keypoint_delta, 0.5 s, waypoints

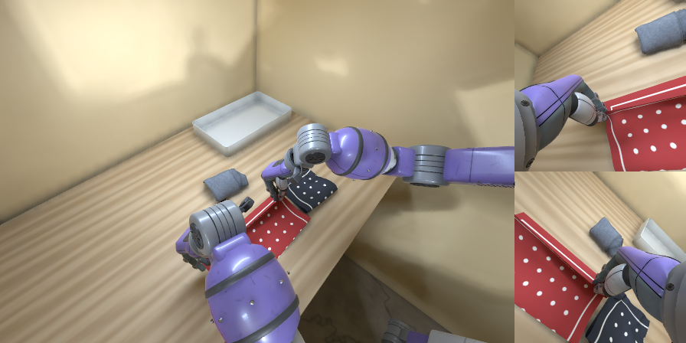R 68 535 412, 17 98 -12, -80 21 56, 0, tips 14 40 125, 23 50 126, 4 50 126, -13 47 121. L -103 536 231, 19 98 -10, 86 -21 -46, 0, tips 15 -41 124, 23 -50 125, 4 -47 126, -13 -47 121. Base. Camera 596, 1 72 69, 100 -2 0

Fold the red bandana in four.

R470537525529487481523495485t502513496i498493497m500494497r500501501 L468537524530486484524494487t501489496i498508496m500504498r500499501 B500500500
